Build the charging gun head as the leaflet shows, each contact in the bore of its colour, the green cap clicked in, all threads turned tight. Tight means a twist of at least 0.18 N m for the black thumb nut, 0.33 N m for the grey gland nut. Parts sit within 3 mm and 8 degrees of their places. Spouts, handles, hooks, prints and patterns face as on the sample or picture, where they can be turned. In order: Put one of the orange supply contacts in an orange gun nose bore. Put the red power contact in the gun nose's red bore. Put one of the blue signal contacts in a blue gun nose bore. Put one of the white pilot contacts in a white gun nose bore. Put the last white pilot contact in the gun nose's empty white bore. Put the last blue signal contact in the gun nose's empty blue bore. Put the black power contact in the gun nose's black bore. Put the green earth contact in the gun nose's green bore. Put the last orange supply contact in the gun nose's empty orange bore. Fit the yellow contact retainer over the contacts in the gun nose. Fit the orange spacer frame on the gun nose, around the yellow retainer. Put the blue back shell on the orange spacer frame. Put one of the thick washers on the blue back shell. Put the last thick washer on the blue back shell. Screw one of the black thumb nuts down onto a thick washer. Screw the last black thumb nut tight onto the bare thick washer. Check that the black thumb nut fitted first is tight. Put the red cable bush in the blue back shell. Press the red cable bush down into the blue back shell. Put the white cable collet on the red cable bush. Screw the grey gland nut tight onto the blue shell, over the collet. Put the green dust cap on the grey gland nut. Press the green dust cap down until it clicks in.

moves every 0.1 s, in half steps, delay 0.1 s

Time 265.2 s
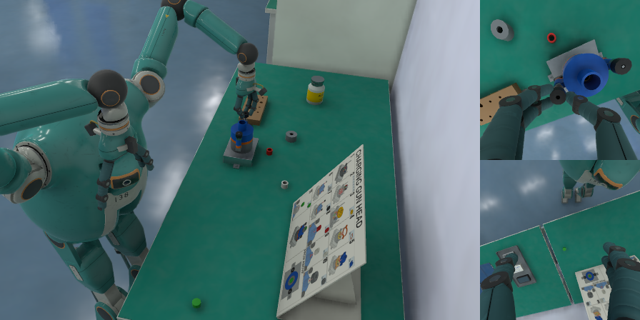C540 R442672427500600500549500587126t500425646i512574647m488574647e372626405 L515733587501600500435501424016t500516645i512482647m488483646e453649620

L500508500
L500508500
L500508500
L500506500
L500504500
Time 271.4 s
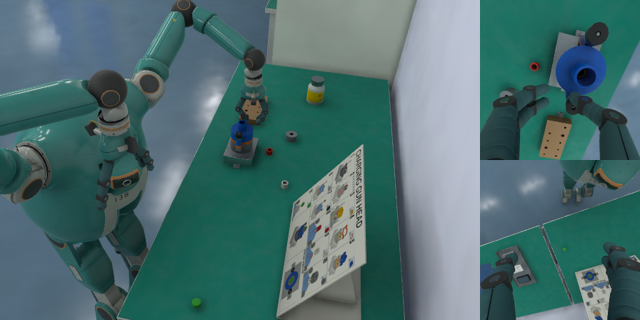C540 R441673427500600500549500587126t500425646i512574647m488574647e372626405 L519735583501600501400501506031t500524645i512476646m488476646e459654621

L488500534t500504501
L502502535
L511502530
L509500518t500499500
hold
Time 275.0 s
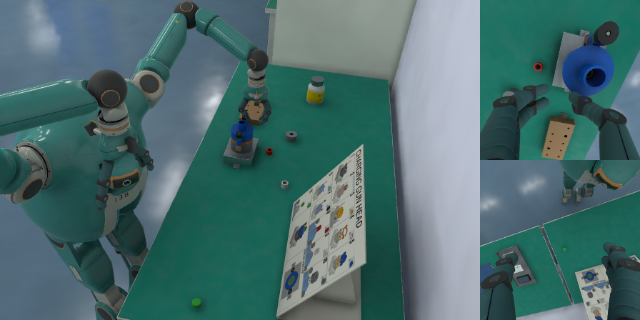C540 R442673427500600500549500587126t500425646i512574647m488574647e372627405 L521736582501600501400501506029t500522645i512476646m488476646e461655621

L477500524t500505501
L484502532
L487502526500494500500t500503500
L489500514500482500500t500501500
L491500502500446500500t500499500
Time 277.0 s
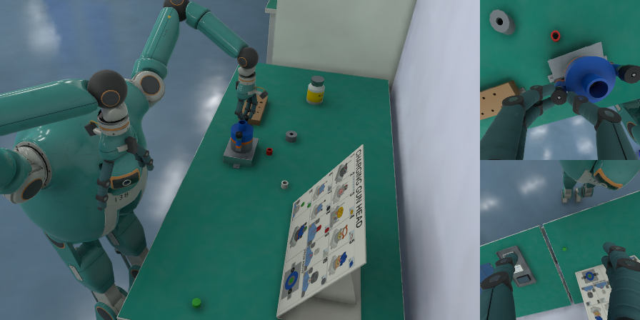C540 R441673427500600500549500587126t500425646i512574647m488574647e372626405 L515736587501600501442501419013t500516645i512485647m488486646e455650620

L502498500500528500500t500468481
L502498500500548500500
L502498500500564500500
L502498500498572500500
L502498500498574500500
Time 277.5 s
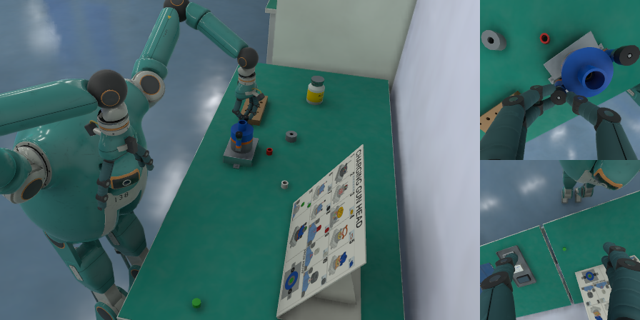C540 R441672427500600500549500587126t500425646i512574647m488574647e372626405 L515736587501600501415501447013t500516645i512485646m488486646e454650620

L502498500500576500500
L502498500500576500500e499512508
L504498501500574500500
L504498501500574500500
L502498500500574500500
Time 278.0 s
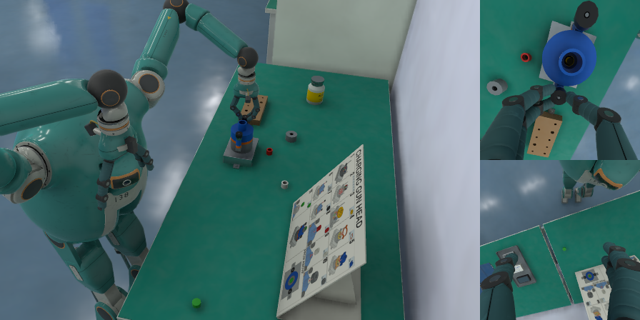C540 R441672427500600500549500587126t500425646i512574647m488574647e372626405 L515736588501600501402500520013t500516645i512485646m488486646e454652622

L504498501500574500500
L504498499500574500500
L502498498500574500500t500475488i500520492m500518492
L502498498500574498500t500491497i500507498m500506498
L502496498500570500500t500501500i500499500m500499500
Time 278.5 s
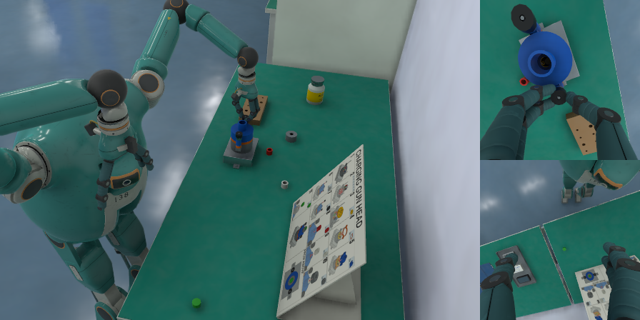C540 R441672427500600500549500587126t500425646i512574647m488574647e372626405 L515736588501600501431500572013t500516645i512485647m488486646e454653622

L502494498t500502500i500498500m500498500
L502492498500504500500t500503499i500497499m500496500
L500492498500480498500t500503499i500496499m500495500
L500496500500470500500t500507499i500493500m500491500
L500500500500468500500t500507500
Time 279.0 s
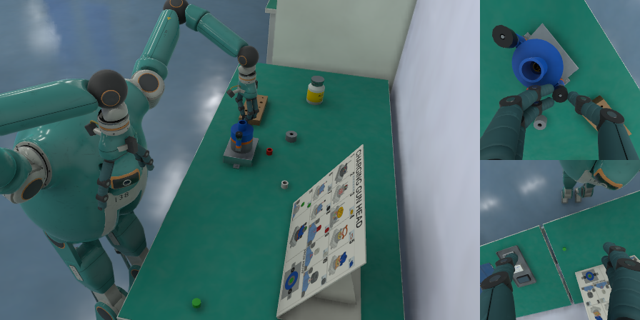C540 R441672427500600500549500587126t500425646i512574647m488574647e372626405 L516735587501600501441500581022t500521645i512481646m488482646e454653622

L500500500500468500500t500504500i500495500e500504502
L498500500500468500500
L498500500500464500500
L500498500500442500500
L500498500500416500500
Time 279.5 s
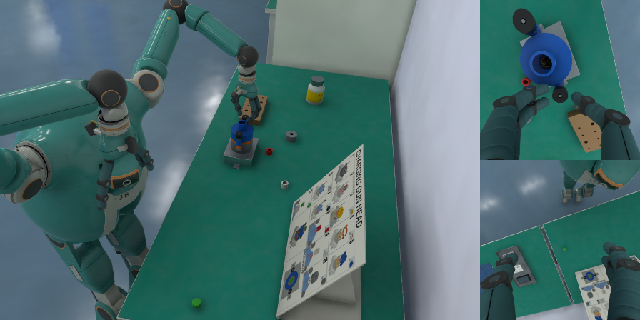C540 R441672427500600500549500587126t500425646i512574647m488574647e372626405 L515735587501600501418500557033t500526645i512475646m488476646e454653622

L500500500500404500500
L500500500498402500500
L500500498498404500500
L500502498500404500500e500498500
L500502500500402500500
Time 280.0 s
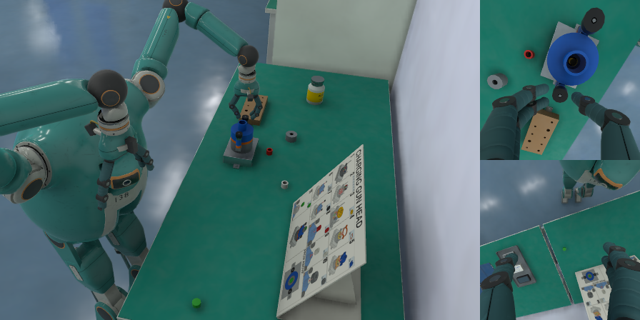C540 R441672427500600500549500587126t500425646i512574647m488574647e372626405 L515735587501600501404501473033t500526645i512475646m488476646e454651621

L500502500500406500500t500497500i500503500m500504500
L500504500500426500500t500496500i500504500
L500508498500452500500i500504500m500505500
L500506500500476500500t500496500i500504500m500505500
L500502500500490500500t500496500i500504500m500504500
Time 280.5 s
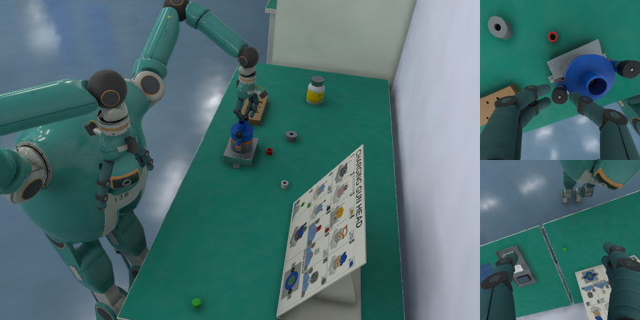C540 R441673427500600500549500587126t500425646i512574647m488574647e372626405 L515736587501600501440501420026t500523645i512479646m488480646e455650620

Li500504500m500505500
Lt500496500i500504500m500505500
Lt500501500i500504500
Li500504500m500499500
L500500500500502500500i500504500
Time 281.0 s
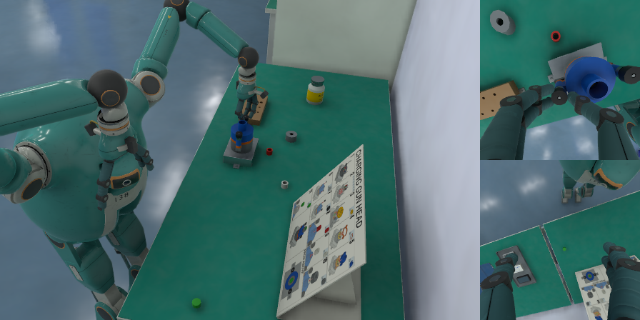C540 R442672427500600500549500587126t500425646i512574647m488574647e372626405 L516736587501600501442501419019t500521645i512484646m488484647e455650620

L500500500500514500500t500499500i500499500m500502499
L498500500500528500500t500488496i500508497m500511497
L498500500500548500500t500480492i500514494m500517494
L500500500500564500500t500483494i500513495m500514495
L500500500500572500500t500482492i500515494m500515494
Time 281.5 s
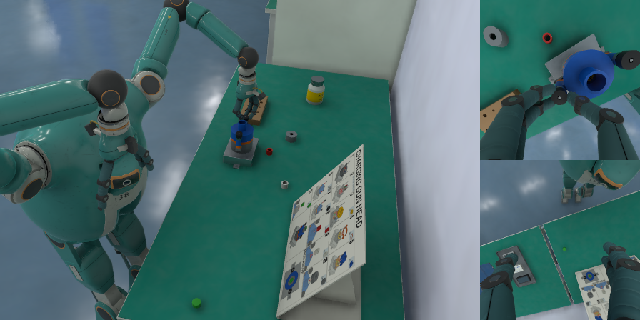C540 R442672427500600500549500587126t500425646i512574647m488574647e372627405 L515736587501600501415501448014t500518645i512486646m488486646e455650620

L500498500500574500500t500479490i500516493m500517493
L500500500500574500500t500476488i500518491m500519491
L500500500500574500500t500474486i500520490m500521490e499510508
L500498502500574500500t500471484i500522489m500523488
L500498502500570500500
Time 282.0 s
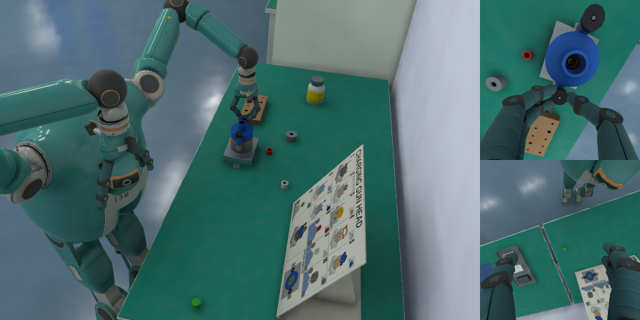C540 R441672427500600500549500587126t500425646i512574647m488574647e372626405 L515736587501600501400501506012t500517644i512487645m488487646e454652621

L502498500500554500500
L502498500500536500500
L502498500500528500500
L502498500500526500500
L502498500500526500500
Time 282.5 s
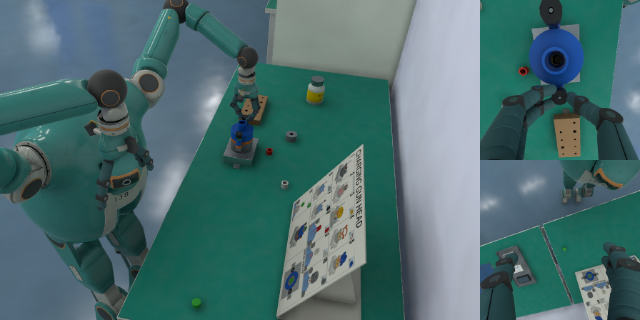C540 R441672427500600500549500587126t500425646i512574647m488574647e372626405 L515736587501600501409501541012t500517644i512487645m488487646e454652622

L502498500500524500500
L502498500500524500500
L502498500500526500500
L502498500500526500500
L502498500500526500500
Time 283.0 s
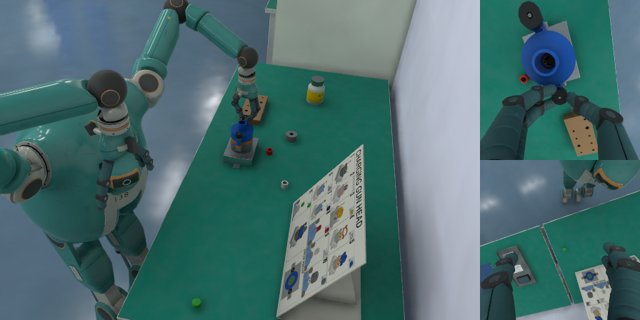C540 R441672427500600500549500587126t500425646i512574647m488574647e372626405 L515736588501600501420500560012t500517644i512487645m488488645e454653622

L500500500500492500500
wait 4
Lt500485493i500512495m500511495
L500500500500500500500t500501500i500501500m500501500
Lt500502500i500499500m500499500
Lt500502500i500497500m500497500
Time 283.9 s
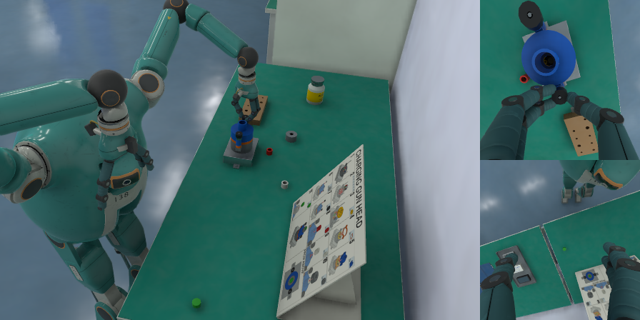C540 R442673427500600500549500587126t500425646i512574647m488574647e372626405 L515736588501600501417501556016t500519644i512485646m488487646e454652622

Lt500503500i500496500m500496500
Lt500505500i500493500m500491500
Lt500506501i500492501m500490501
Lt500502501
Lt500501501i500497501m500496501
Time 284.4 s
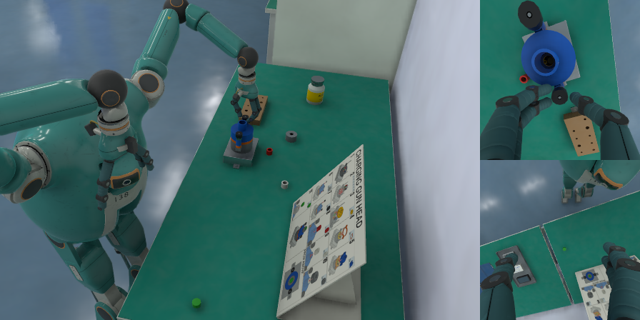C540 R442673427500600500549500587126t500425646i512574647m488574647e372626405 L515736588501600501418500557030t500525645i512477646m488478646e454652622

hold
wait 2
L500484500
L500468498500498500500
L499456494500490500500
L497452485500480500500
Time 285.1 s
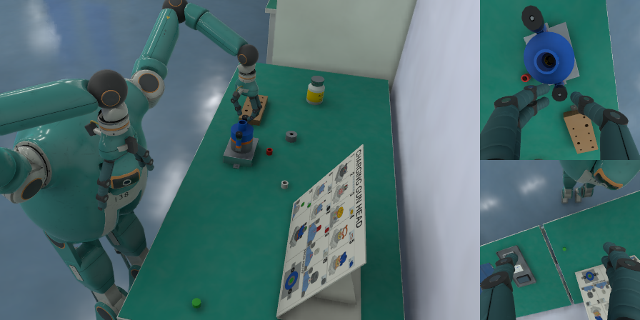C540 R442672427500600500549500587126t500425646i512574647m488574647e372626405 L515732587501600501417500555031t500525646i512476647m488476647e452652622

L493466470500470502500
L490484455500466502500
L487496449500464502500
L487500449500464500500
L487500449500464500500
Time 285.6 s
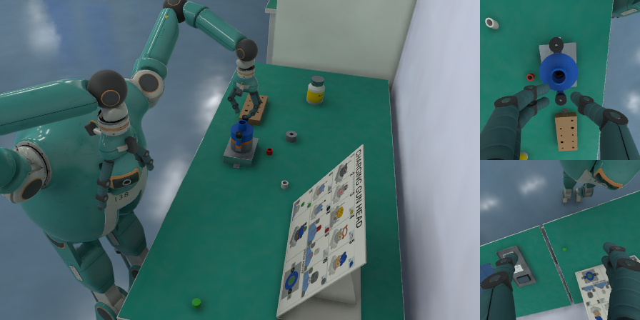C540 R442673427500600500549500587126t500425646i512574647m488574647e372626405 L513726577500600501404500529031t500525646i512476647m488476647e456652621

L487500447500464500500
L487500447500464502500
L489504451500464502500
L491514462498468500500
L494522475498472500500
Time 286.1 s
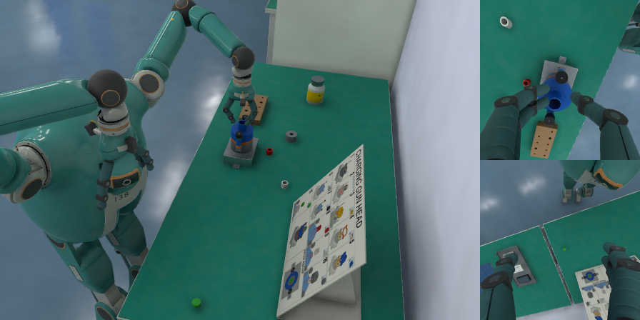C540 R442673427500600500549500587126t500425646i512574647m488574647e372626405 L510726564500600501400500496031t500525646i512476647m488476647e463655619

L496522487500478500500
L499518496500486500500
L500510500
hold
L500500500
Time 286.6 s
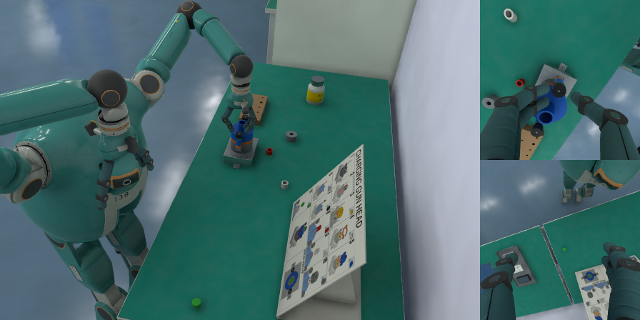C540 R442672427500600500549500587126t500425646i512574647m488574647e372626405 L509731561500600500402500482031t500525646i512476647m488476647e465656619

hold
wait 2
L500512500
L500522500
L502526500
L502520500
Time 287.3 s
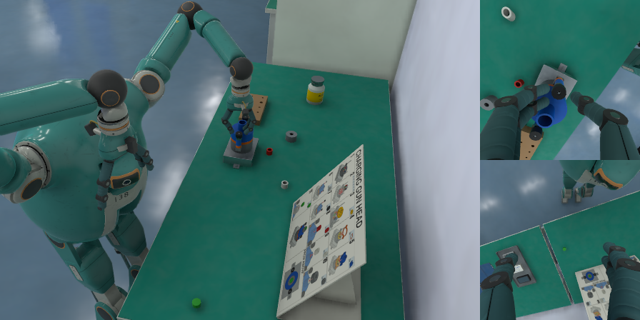C540 R441673427500600500549500587126t500425646i512574647m488574647e372626405 L509734561500600500402500482031t500525646i512476647m488476647e467656619

L500512500
hold
hold
hold
Lt500495500i500506500m500505500
hold
